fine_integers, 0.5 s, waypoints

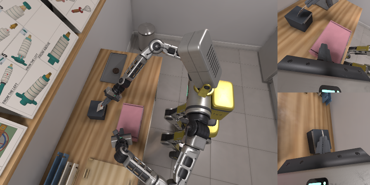R 615 108 950, 59 59 -55, 63 9 77, 0. L 451 255 951, 29 -72 -63, -93 -36 -2, 0. Base. Camera 249 498 1917, 14 -47 -87, -97 -22 -4
61451,10798,95037,14528,21782,13770,12,45075,25492,95081,20411,-14115,9873,0,0,0,0

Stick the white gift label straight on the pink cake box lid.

52027,12783,96713,15139,21213,13558,0,45063,25469,95094,20413,-14118,9874,0,-19,2,-3
